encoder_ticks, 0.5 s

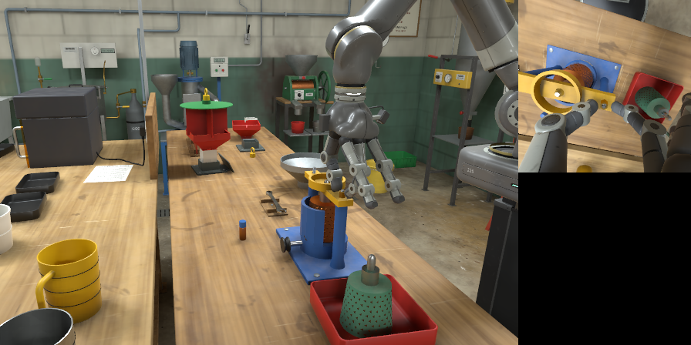R joints 57 28 63 115 -48 65 -89, 524 -32 203, 0 0 -100, -5 100 0, 22, tips 0 -24 176, 30 125 157, 0 22 178, -30 124 158. Torso joints 813. Camera 982 648 486, -35 -89 -30, -93 37 0
2694,2362,2770,3359,1506,2786,1039,22,0,-24,176,30,125,157,0,22,178,-30,124,158,813

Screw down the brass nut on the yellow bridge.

2743,2425,2852,3359,1415,2828,540,8,0,-16,176,30,125,157,0,14,178,-30,124,157,813
